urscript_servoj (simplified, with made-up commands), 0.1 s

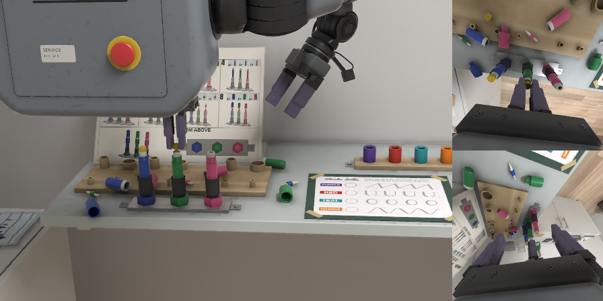R joints 103 48 -120 92 -58 45 21, 468 -214 200, -30 54 -79, -88 -48 0, 94. L joints 102 7 -114 111 -65 5 13, 363 -2 146, -1 0 -100, 3 -100 0, 14. Torso joints 607. Base. Camera -1018 -364 621, 93 17 -33, 17 -98 -4
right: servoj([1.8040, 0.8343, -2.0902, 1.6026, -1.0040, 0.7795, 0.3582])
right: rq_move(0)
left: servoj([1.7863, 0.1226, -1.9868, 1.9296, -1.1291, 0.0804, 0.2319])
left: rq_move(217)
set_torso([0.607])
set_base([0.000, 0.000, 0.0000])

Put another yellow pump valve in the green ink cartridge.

right: servoj([1.8043, 0.8348, -2.0901, 1.6034, -1.0044, 0.7795, 0.3584])
left: servoj([1.7770, 0.1197, -1.9936, 1.9245, -1.1244, 0.0710, 0.2289])
left: rq_move(234)
set_base([0.000, 0.000, 0.0001])
